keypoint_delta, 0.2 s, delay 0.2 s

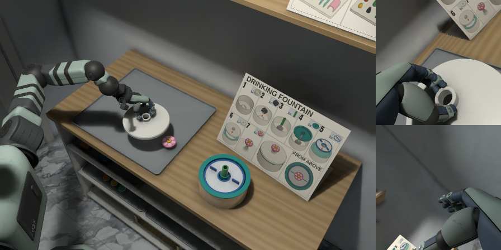R -72 852 166, 47 -16 87, 88 -4 -48, 81, tips 13 -10 103, 18 89 104, 3 90 105, -11 90 102. L -165 1057 950, 15 96 -22, -80 -1 -60, 29, tips 13 -18 104, 21 -59 105, 5 -60 105, -8 -35 48. Camera 1193, 0 76 65, 100 0 0

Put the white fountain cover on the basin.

R500500500 L573467442509501509487500489t501481495i499509498m500510497r500499499
